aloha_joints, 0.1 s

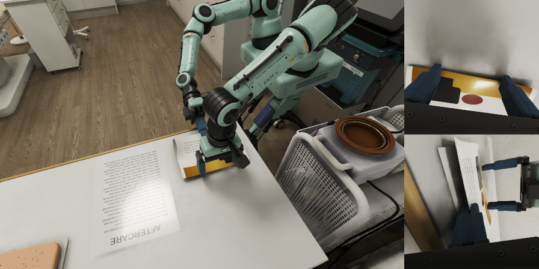R joints -8 82 36 65 36 25 -28, 409 322 796, 1 95 -31, 0 31 95, 2. L joints 41 40 26 69 -36 62 -101, 414 456 802, 0 0 -100, 100 0 0, 94. Torso joints 283. Camera 553 759 1308, -20 -64 -74, -95 33 -3
[0.721, 0.692, 0.452, 1.205, -0.624, 1.084, -1.761, 1.00, -0.147, 1.424, 0.633, 1.129, 0.620, 0.434, -0.486, 0.02, 0.283]

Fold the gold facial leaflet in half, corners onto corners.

[0.709, 0.664, 0.457, 1.209, -0.615, 1.110, -1.754, 1.00, -0.154, 1.426, 0.620, 1.123, 0.618, 0.433, -0.475, 0.00, 0.283]
